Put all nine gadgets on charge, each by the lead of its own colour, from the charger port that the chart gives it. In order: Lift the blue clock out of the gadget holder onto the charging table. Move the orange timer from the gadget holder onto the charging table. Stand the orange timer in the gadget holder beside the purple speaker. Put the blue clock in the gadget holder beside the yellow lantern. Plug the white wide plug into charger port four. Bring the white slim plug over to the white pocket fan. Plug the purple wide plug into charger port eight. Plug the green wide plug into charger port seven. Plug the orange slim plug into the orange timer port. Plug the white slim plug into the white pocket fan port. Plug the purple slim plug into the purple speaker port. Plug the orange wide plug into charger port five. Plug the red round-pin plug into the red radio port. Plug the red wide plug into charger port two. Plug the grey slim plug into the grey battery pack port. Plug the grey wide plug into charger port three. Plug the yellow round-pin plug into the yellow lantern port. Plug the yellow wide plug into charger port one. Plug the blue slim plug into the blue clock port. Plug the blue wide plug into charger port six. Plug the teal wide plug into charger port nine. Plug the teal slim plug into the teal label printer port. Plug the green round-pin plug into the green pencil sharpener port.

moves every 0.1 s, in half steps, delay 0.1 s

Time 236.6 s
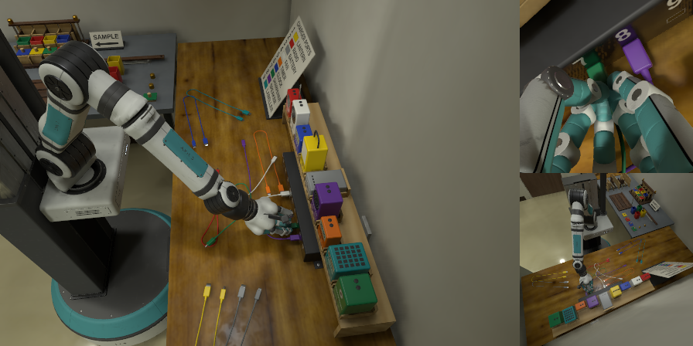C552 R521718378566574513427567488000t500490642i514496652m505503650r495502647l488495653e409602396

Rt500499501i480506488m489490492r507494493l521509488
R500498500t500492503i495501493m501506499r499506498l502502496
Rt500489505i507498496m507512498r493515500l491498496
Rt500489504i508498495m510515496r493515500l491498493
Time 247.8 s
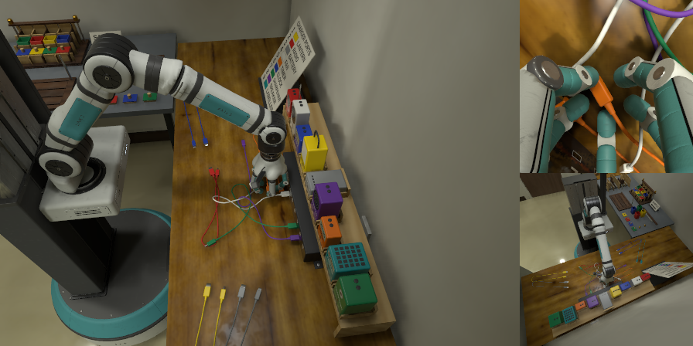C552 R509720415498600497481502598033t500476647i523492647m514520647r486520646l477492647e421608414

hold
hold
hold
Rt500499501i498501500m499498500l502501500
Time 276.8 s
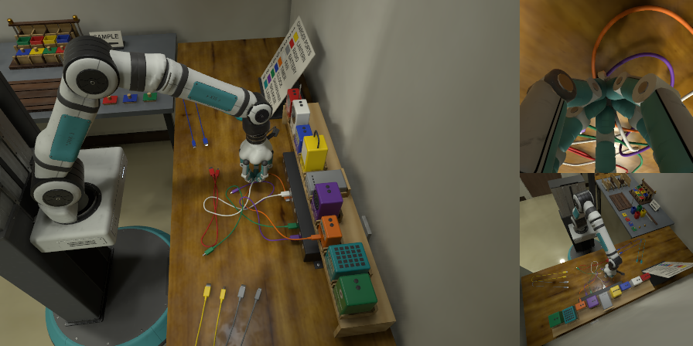C552 R499714422499599486496486401011t500489645i510497646m508509645r489513645l492499646e414602402

R498488498
Rr505495497
Rl508501495
hold
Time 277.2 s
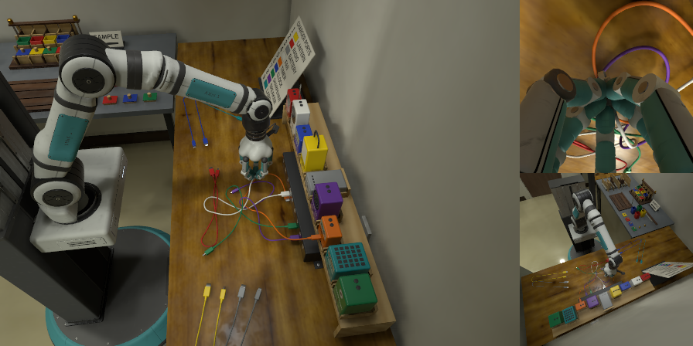C552 R499712422499599486496486401011t500489645i510497646m508509645r489513645l492499646e414602402

hold
hold
hold
hold
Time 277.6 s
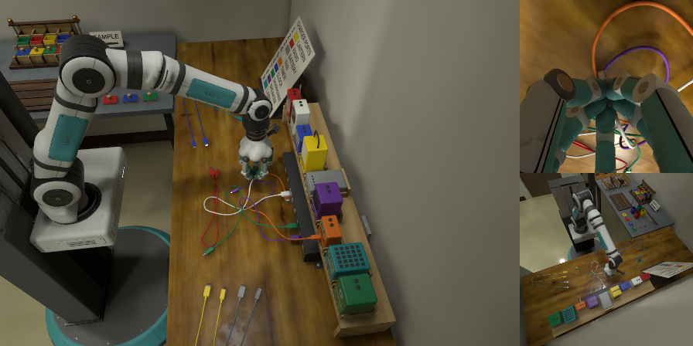C552 R499712422499599486496486401011t500489644i509497645m508509645r489513645l493499645e414602402

hold
hold
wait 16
R498498500
R496498506502498500500t500502499i493502496m496496497l506501497
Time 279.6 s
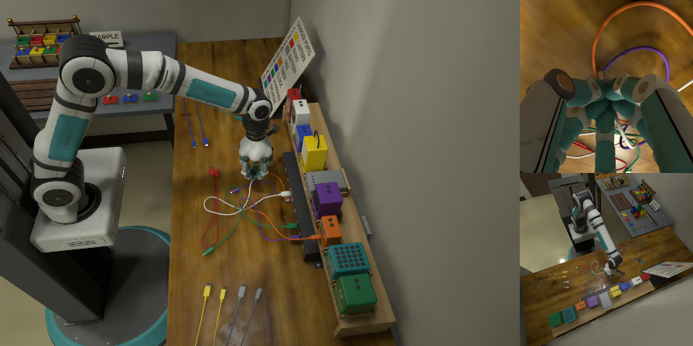C552 R499712422499599486496486401011t500489644i509497645m508509645r489513645l493499645e414602402

R494498512504494500500i494502497r504497498
R489498522506494500500m496497498l505500498
R485498532506494500500i495502497m497497498
R483500542506494500500t500502500i495502497r503498498l504500498
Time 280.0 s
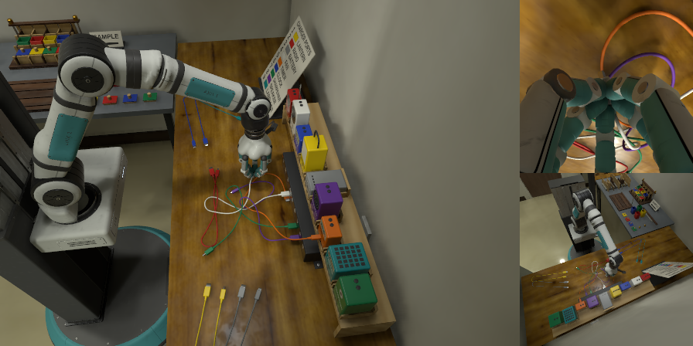C552 R497712426500599489500489401011t500489645i509497646m508509645r489513645l493499645e413601402

R481500548506494500500m497497498
R479502551506494500500
R479502553506494500500t500502499r504497498
R479502553506494500500l505500498
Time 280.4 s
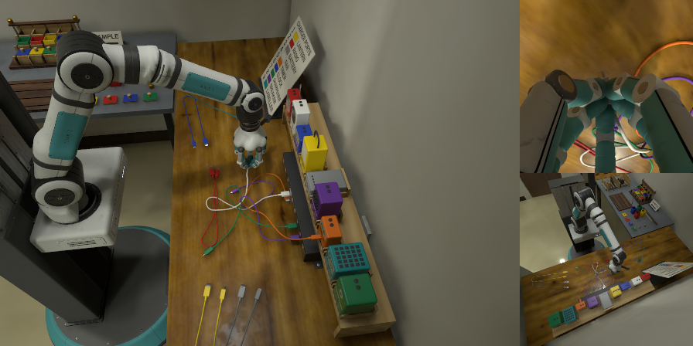C552 R493712437500600493504493400011t500489645i510497646m508509645r489513645l493499645e411601406

R481504550506494500500
R481508544506494500500
R485508536506494500500t500501499i496501498m497498499r503498499l504500498
R489510526506494500500t500502499i495502497m497497498
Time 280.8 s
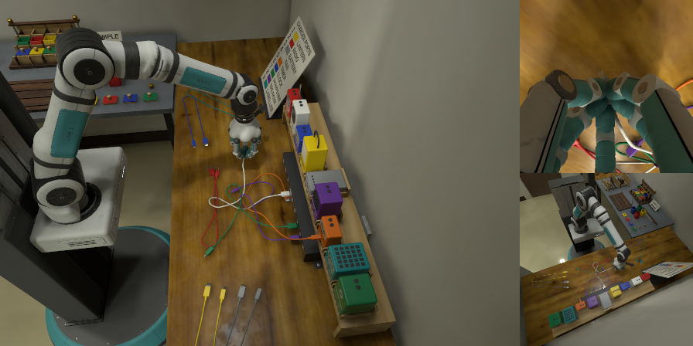C552 R489714449500600497510497401011t500488645i510497646m508510645r489513645l493499646e410602408

R492510516506494500500r503497498l505500497
R494506506t500501500i496501499m498498499r503498499l503500499
hold
Ri496501498l503500498
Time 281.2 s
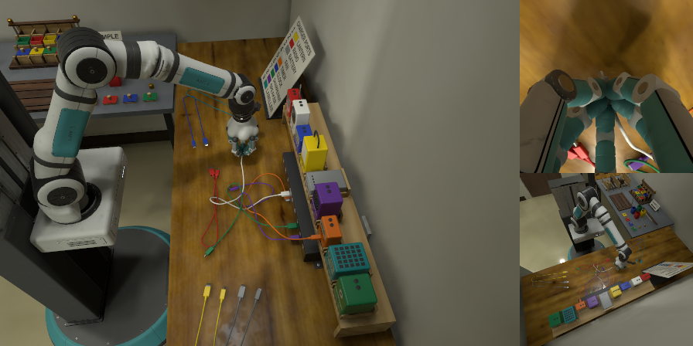C552 R488716451500600500512500401011t500488646i510497646m508510646r489513646l493499646e411602409

Rt500502499i495502497l504500498
R500500500m498497498
R500504500
R498508498
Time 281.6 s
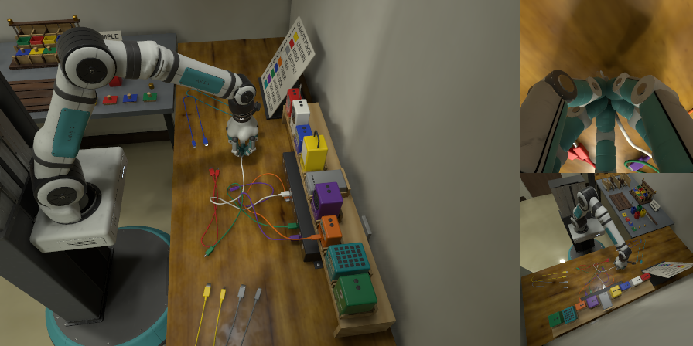C552 R488717451500600500512500401011t500488646i509497646m507510646r490513646l493499646e411602409

R498510498
R498508498
R498510498
R498512498
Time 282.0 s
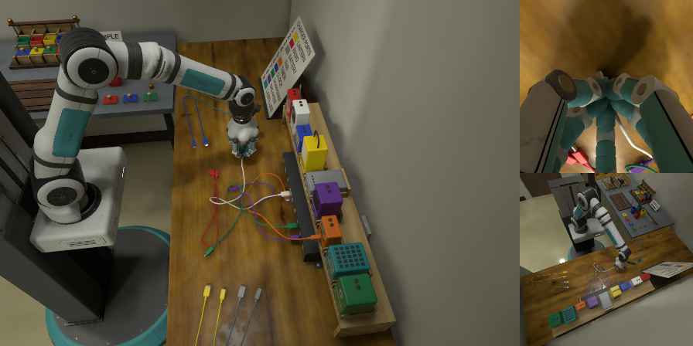C552 R488718451500600500512500401012t500489645i509497646m508511646r489514646l493499646e412602409

hold
Rt500501500m497495498r503496498l504499498
Rt500502500i494501497m497495497l505499497
Rr503495497
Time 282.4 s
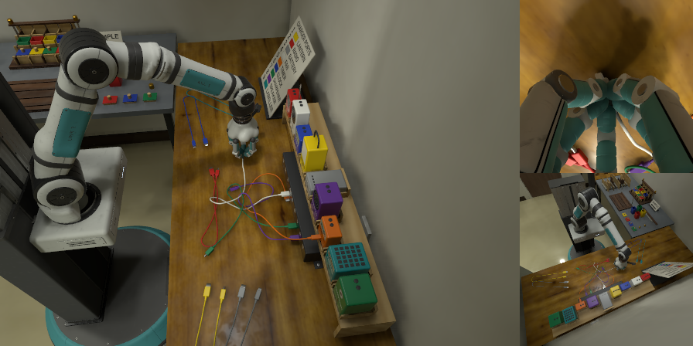C552 R489718451500600500512500401012t500490645i509498646m508511647r490514646l493500646e412603409

Rm496494496
hold
Rt500499500i498499498m498497497r502497498l501498499
Rt500494501i505497500m501501499r500499500l493496501
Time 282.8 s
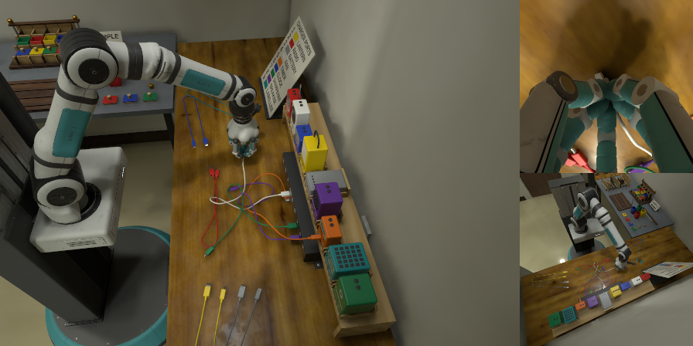C552 R489718452500600500512500401012t500490645i509498646m508512647r490515646l493500645e412603410

Rt500491502i509496501m504504500r499501501l489494502
Rt500490502i509496501m504505500r498502501l489494502
Rt500494501i507497501
Ri503499500
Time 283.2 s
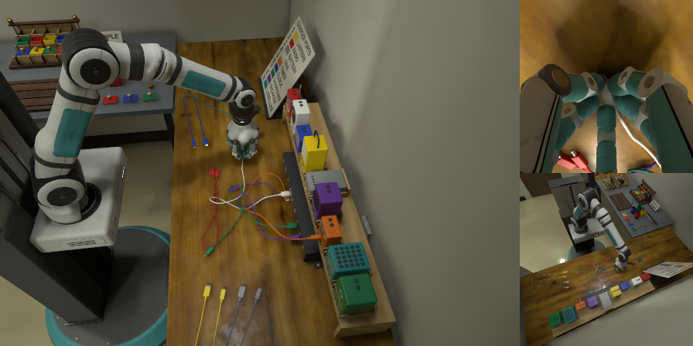C552 R488720451500600500512500401024t500480646i518494646m512516646r489516647l482494647e412603410

Rt500500501m500501500
Rt500499500i502499500m501501500r499501500l498499500
Rt500497500i504499501m502503501r498503500l496499500
R498494498t500499500i501500501m500501501r499501500l499500500
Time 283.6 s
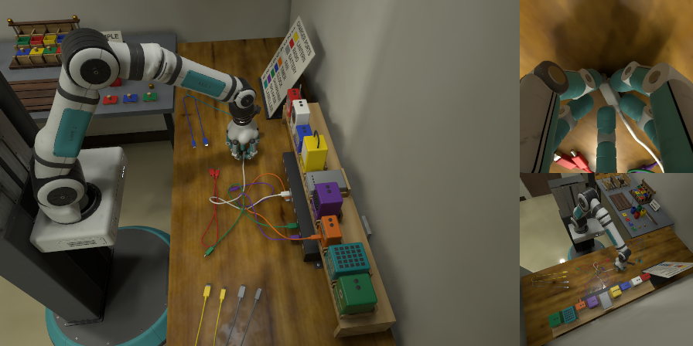C552 R488719451500600500512500401027t500478647i520493647m513517646r488517647l480493647e412603410

R498486498t500497500i503499500m502503500r498503500l497499500
R498476498t500499500i501500500m501501500r499501500l499500500
R500464494496500500500t500496500i504498500m503504500r497504500l496499500
R500454490492500498500t500493500i507498500m504506500r496506500l493498500
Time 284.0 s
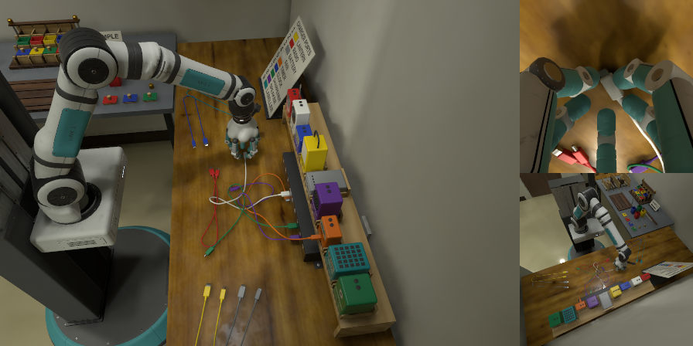C552 R488716451500600499512499401032t500476647i522493647m514519647r486519647l478493647e410602409

R500450488492500498500t500490500i510497500m506508500r494508500l490497500
R500454490492500500500m504506500
R500472492494500500500
Ri502499500l498499500
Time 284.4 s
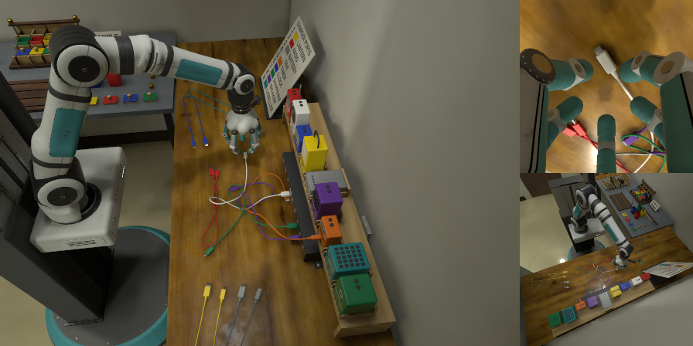C552 R488706449501600494512493401050t500466647i531490647m519527647r481527647l469490647e407600408

R498498498
hold
R500502498t500503500i498501500m499498500r501498500l502501500
R504520496504502498500t500506500i495502500m497495500r503496500l505502500
R508540494508506496500i495502500r503496500l505502500
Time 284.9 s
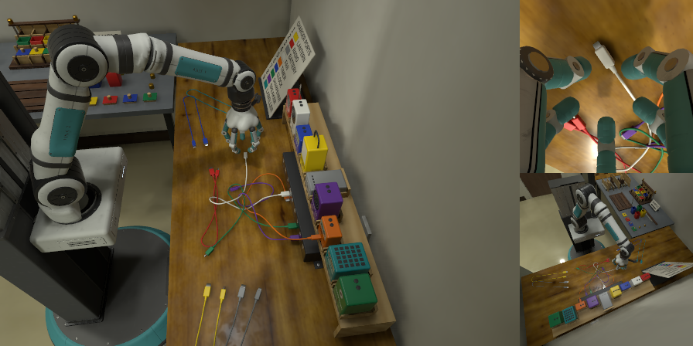C552 R489707449501600493512493401050t500467647i532490647m519527647r480527647l468490647e408600408

R506544494506504496500t500506500i494502500m497495500r503496500l506502500
R502536496t500505500i495502500m497496500r503495500l505501500
R500524496t500508496i489503495m493491495r507491495l511503495
R498516496t500501500i498500500m499499500r501499500l502500500
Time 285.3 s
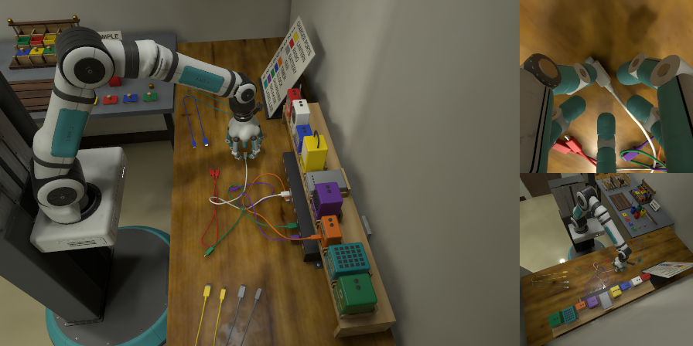C552 R490716448503600496510496401036t500475647i525492647m516521647r484521647l475492647e411602409

R498510498r500500501
R498508498i503499502m502503502l497499502
R498506498
R498506498
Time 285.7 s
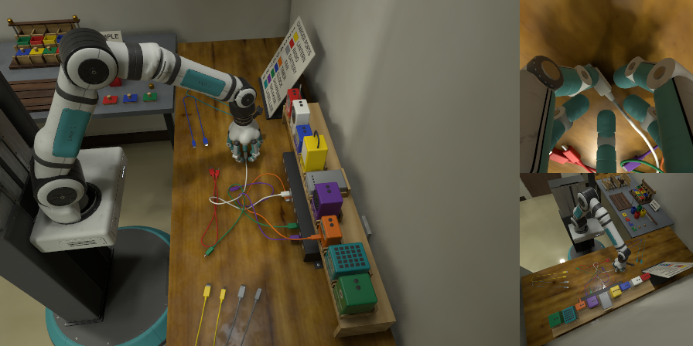C552 R490719448503600496510496401034t500475647i523492647m515520647r485520647l477492647e412602409

hold
hold
hold
R498502500
hold
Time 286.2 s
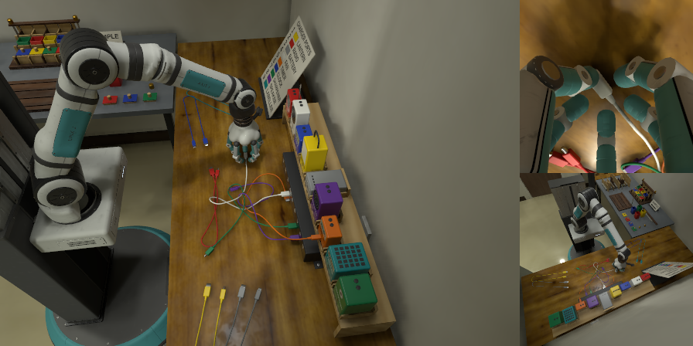C552 R490719448503600497510497401033t500476646i523492647m515520647r485520647l477492647e412603409

R498502500
hold
hold
Rt500498501
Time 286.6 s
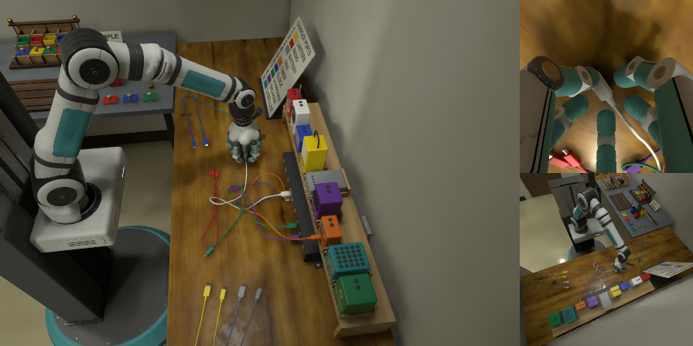C552 R490719449503600497510497401033t500476646i523492647m515520647r485520647l477492647e412603409

hold
R498506496506500500500
R498508496510500500500
R498506496508500500500t500497501
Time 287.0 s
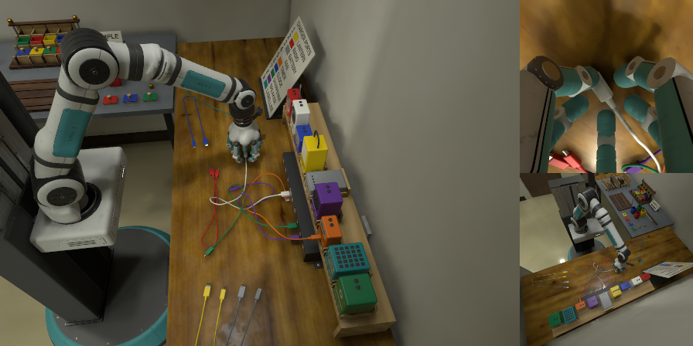C552 R490720449503600500510500400033t500476646i523492647m515520647r485520647l477492647e412602408

hold
hold
Rt500497501
hold
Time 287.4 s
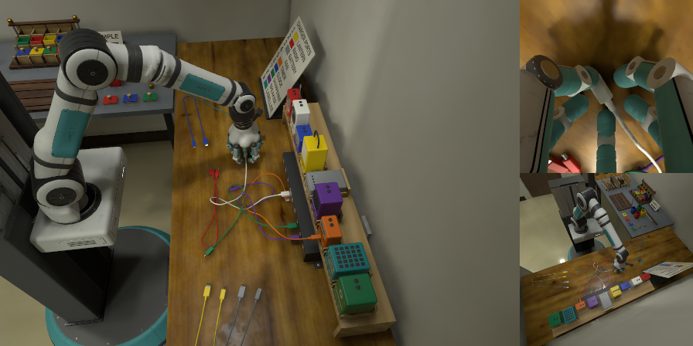C552 R490720449503600503510502401033t500476646i523492647m515520647r485520647l477492647e412602408

hold
Rt500497502
hold
hold
